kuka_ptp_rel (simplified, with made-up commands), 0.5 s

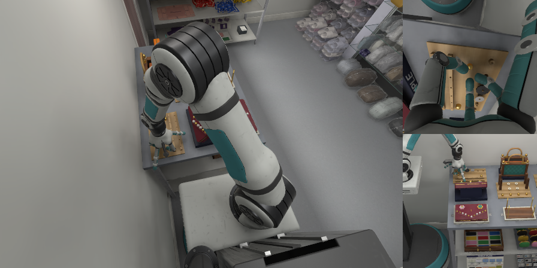R joints -37 34 119 0 26 -8, 417 270 34, 0 0 -100, 71 70 0, 20, tips 0 -18 133, 113 -36 129, 10 14 132, -11 14 133, -109 -35 132. Torso joints 755. Base. Head -12 60. Camera 7 175 824, 49 -10 -87, -21 -98 0

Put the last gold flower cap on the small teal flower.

PTP_REL {A1 -0.01, A2 3.07, A3 -0.80, A4 0.02, A5 -2.28, A6 -0.01}
GRIP(19.9)
